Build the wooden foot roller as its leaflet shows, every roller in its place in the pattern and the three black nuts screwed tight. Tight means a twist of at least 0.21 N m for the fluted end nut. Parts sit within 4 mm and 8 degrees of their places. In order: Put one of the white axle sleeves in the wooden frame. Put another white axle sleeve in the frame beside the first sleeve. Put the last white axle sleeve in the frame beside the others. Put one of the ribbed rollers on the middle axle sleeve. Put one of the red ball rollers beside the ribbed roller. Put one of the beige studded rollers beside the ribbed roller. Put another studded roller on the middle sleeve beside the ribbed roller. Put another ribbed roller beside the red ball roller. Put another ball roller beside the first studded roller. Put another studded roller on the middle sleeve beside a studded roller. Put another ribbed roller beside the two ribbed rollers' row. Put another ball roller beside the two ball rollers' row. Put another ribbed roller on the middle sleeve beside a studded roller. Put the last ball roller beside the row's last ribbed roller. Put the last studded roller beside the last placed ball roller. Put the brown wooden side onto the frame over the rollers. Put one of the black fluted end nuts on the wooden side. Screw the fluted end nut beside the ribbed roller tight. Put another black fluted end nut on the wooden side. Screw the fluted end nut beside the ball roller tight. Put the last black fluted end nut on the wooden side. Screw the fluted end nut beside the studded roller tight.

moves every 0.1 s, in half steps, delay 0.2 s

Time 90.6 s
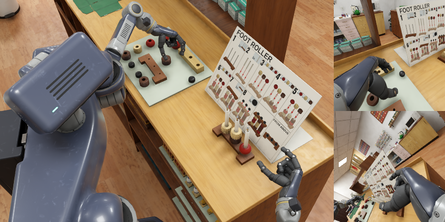C551 R556738388451501587587500549050t515503624i515591625m506544575r490540566l479539560e488745296 L478753530521586454409499458054t515488624i524419625m506419625r490460566l478461560e417725475

L468534551503478499500
L486534522502490501500
L497520505
L500504500
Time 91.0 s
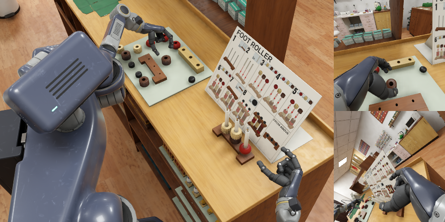C551 R556738388451501587587500549050t515503624i515591625m506544575r490540566l479539560e488744296 L471761542529586458418499442054t515488624i524419625m506419625r490460566l478461560e417723476

hold
hold
L499498497
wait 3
L502514496
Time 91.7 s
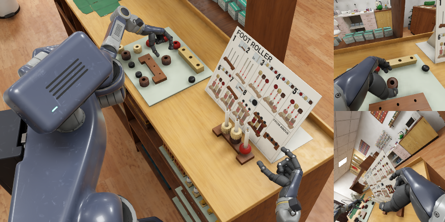C551 R556738388451501587587500549050t515503624i515591625m506544575r490540566l479539560e488744296 L471761543529586459418500442054t515488624i524419625m506419625r490460566l478461560e417723476

L505532496503500499500
L502540496
L499540497t500496500i500504500m500504500
L499534497t500488500i500512500m500511500
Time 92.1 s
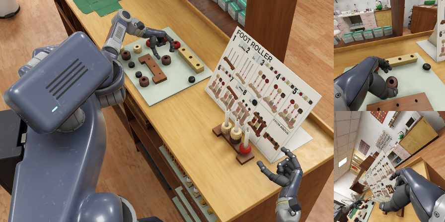C551 R556738388451501587587500549050t515503624i515591625m506544575r490540566l479539560e488744296 L472767542529587459418500442054t515488624i524419625m506419625r490460566l478461560e418725475

L499526497t501490499i500504500m500504499r500500499l501500499
L498514499t500499500i500502500m500502500r500499500l501500500
Lt500498500i500502500m500502500
L499498497t501483497i499511498m500510498r500500498l500500499
